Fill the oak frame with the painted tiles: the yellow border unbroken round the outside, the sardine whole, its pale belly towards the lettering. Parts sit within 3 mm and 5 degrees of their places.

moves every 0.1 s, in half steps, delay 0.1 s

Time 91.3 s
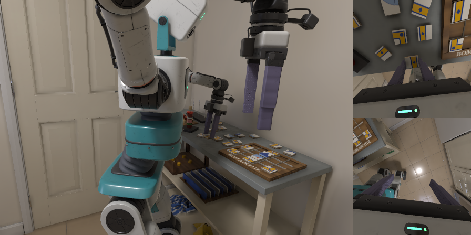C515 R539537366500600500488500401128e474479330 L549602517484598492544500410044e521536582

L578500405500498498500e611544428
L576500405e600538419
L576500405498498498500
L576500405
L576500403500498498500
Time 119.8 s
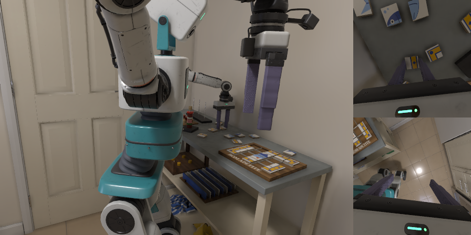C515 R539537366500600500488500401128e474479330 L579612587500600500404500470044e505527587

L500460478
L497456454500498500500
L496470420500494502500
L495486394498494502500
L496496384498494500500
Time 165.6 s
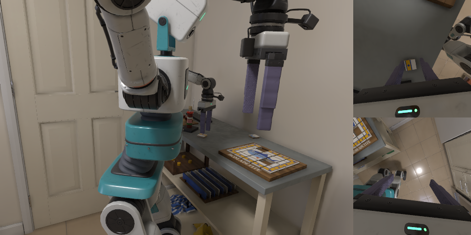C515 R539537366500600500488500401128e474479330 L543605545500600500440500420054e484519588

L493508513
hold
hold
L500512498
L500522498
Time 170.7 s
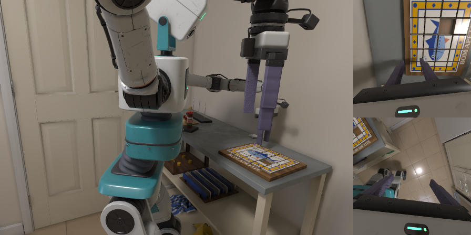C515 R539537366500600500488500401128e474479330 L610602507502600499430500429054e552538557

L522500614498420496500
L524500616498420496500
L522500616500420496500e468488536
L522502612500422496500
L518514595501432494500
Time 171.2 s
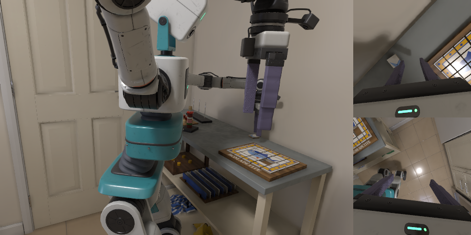C515 R539537366500600500488500401128e474479330 L615602537506600499492500400054e543537567

L514528573502448496500
L509524547502466498500
L507516525502482498500
L503506512502492498500
L500502504
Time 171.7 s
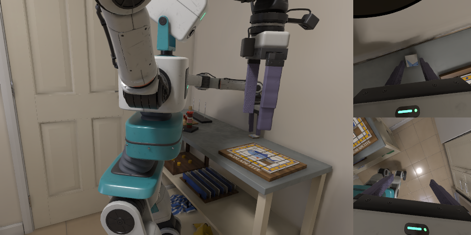C515 R539537366500600500488500401128e474479330 L618607552508600503530500405054e540538570

hold
hold
L500512500
L502522500
L502522500
L500514498500500500486
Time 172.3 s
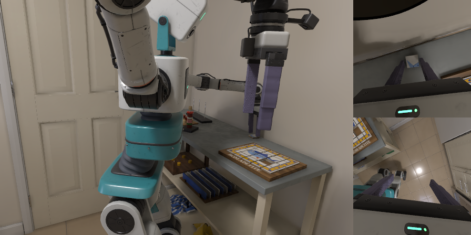C515 R539537366500600500488500401128e474479330 L618610552509600503530500404054e540539570

L500506498
hold
hold
L500498500
L500486500
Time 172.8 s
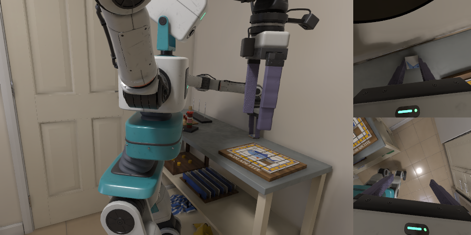C515 R539537366500600500488500401128e474479330 L618612552509600503530500404044e540539570

L500470496500504500494
L496458480500520500500
L490454459500538500500
L483470433500562502500
L481490414500582502500e507496493
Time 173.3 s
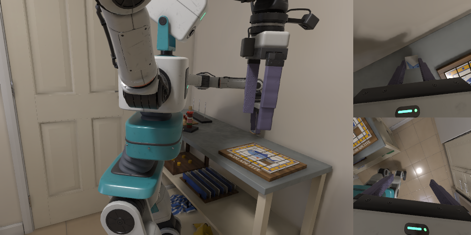C515 R539537366500600500488500401128e474479330 L616602545509600501508500400044e540537570

L478500406500588500500e515496488
L478500404498590500500
L478498404498590502500
L478500404500590502500
L478500406500590500500
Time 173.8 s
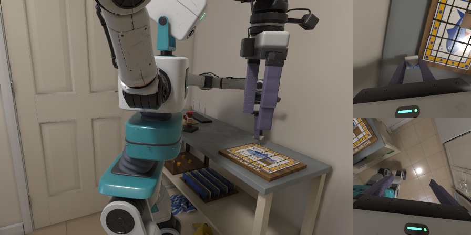C515 R539537366500600500488500401128e474479330 L611602519506600494429500429044e544537566

L478500406498590500500
L478500406498590500500e534500458
L478500406498588500500e535500452
L478500404500588500500e536502444
L478500404500590498500e538498438
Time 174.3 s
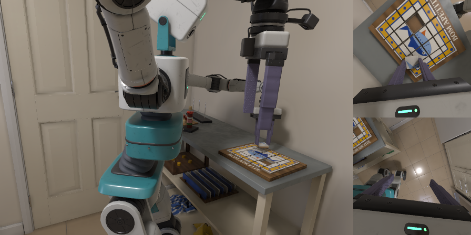C515 R539537366500600500488500401128e474479330 L605602492499600491400499508044e554538555

L478500406500590498500
L478500408498588500500
L479502420498578500500
L485506433500564500500
L491512455500542498500
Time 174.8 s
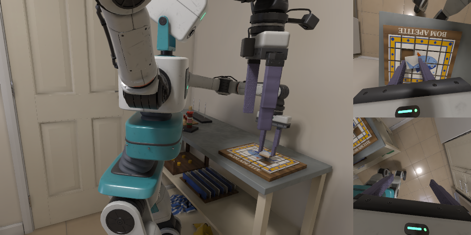C515 R539537366500600500488500401128e474479330 L599602467493600495437500578044e563539536

L493514475498524498500
L497510490498510500500
L500502498
L500500500500500500500
hold
hold
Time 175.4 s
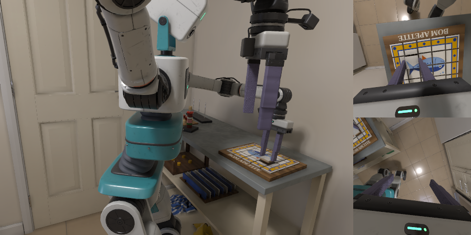C515 R539537366500600500488500401128e474479330 L598605462492600495451500587044e565540530

L500508500
L500514500500502500500
L500514500
L500512500500500500510
hold
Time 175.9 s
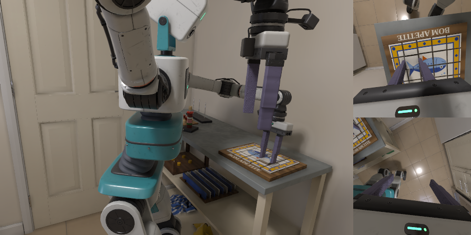C515 R539537366500600500488500401128e474479330 L598608462492600495452500588044e565541530

hold
hold
L500496500
L500486502
L498472500
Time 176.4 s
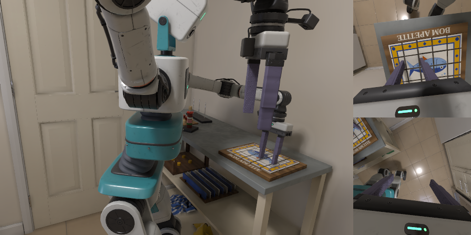C515 R539537366500600500488500401128e474479330 L598607462492600495452500588054e565541530

L488456499502500498500
L478444498504500496526
L466428498503500494500e503460510
L460416498503500494500
L462420498504500496500
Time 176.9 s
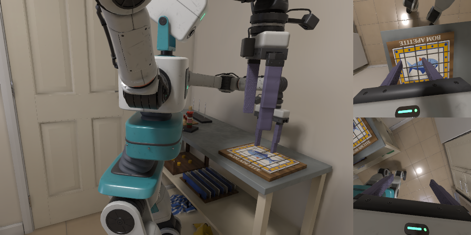C515 R539537366500600500488500401128e474479330 L592591462497600497452501588079e565535532

L468434497504500496500
L478456498e502470498
L488474499502500500500e500470498
Le500486500
L498498498
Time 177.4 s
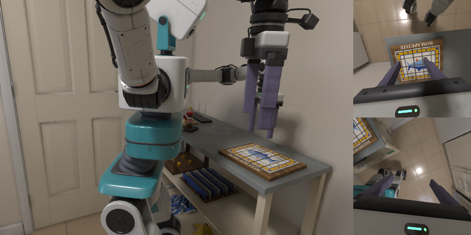C515 R539537366500600500488500401128e474479330 L586578461500600500452500588080e565525532

hold
L500500500
hold
hold
hold
